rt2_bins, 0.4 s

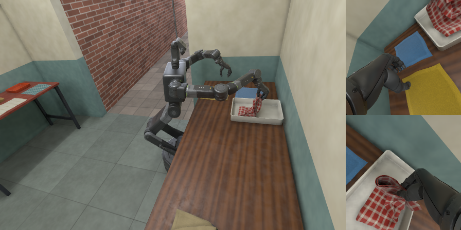R 673 -114 149, -19 4 -98, 96 -19 -20, 0, tips 19 35 126, 22 51 126, 2 47 125, -12 44 119, -27 49 109. L 439 230 203, -8 4 -100, -99 9 8, 43, tips 15 -18 124, 21 -76 126, 4 -76 126, -13 -76 122, -28 -78 109. Base. Camera 246 -1442 986, -17 80 -58, 98 12 -13

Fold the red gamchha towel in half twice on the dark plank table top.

0 147 122 110 125 116 128 255 128 128 128 128 128 128 128 128 128 128 128 128 128 128 128 128 128 128 128 128 128 141 128 128 128 128 128 128 128 128 128 128 128 128 128 128 128 128 128 128
